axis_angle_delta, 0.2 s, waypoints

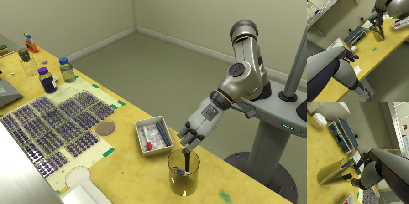R 720 -53 168, 28 -40 -87, 96 19 22, 9, tips 16 29 137, 24 73 138, 6 36 98, -11 31 88. L 478 243 232, 0 0 -100, -99 16 0, 106, tips 17 12 136, 28 -115 137, 6 -116 138, -18 -116 134. Camera 1082 232 723, -50 -58 -64, -71 70 -8

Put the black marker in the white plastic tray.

right position: -0.4 0.0 -0.1; rotation: -0.86 0.12 0.50 7.1; gripper: 0.9; thumb: 0.0 0.0 0.0; index: 0.0 0.0 0.0; middle: 0.0 0.0 0.0; ring: 0.0 0.0 0.0
left position: 0.0 0.0 0.0
